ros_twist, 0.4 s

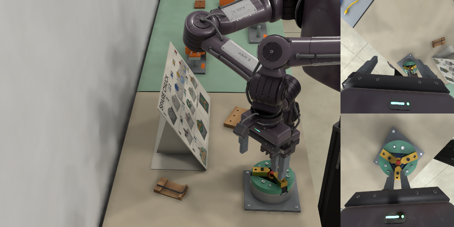R 295 -31 135, 0 0 -100, -100 7 0, 16. L 506 82 367, 0 0 -100, 0 -100 0, 110. Base. Camera 1168 626 1161, -47 -64 -61, -78 63 -5

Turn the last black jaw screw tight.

right_twist: {linear: {x: -0.004, y: -0.170, z: 0.101}, angular: {x: 0.00, y: 0.00, z: 0.00}}
right_gripper: {position: 0.060}
left_twist: {linear: {x: 0.000, y: -0.001, z: 0.000}, angular: {x: 0.00, y: 0.00, z: 0.00}}
left_gripper: {position: 0.110}
cmd_vel: {linear: {x: 0.000, y: 0.000}, angular: {z: 0.000}}
